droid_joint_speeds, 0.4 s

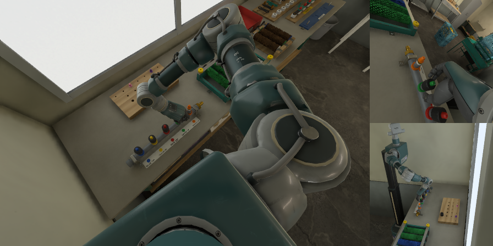R joints 80 33 -123 100 87 -89 -161, 384 -185 108, 0 1 -100, -63 -78 -1, 45, tips 15 17 124, 24 77 126, 6 77 126, -10 40 66, -22 40 59. Torso joints 904. Base. Head -34 66. Camera 103 -37 752, 33 -23 -91, -57 -82 0

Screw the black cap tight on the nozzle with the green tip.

[0.00, 0.00, 0.00, 0.00, 0.00, 0.00, 0.00, 0.64, 0.000, 0.011, 0.000, 0.000, -0.015, 0.000, 0.000, -0.016, 0.000, 0.000, 0.000, 0.000, 0.000, 0.000, 0.000, 0.000, 0.000, 0.000, 0.000, 0.00, 0.00]
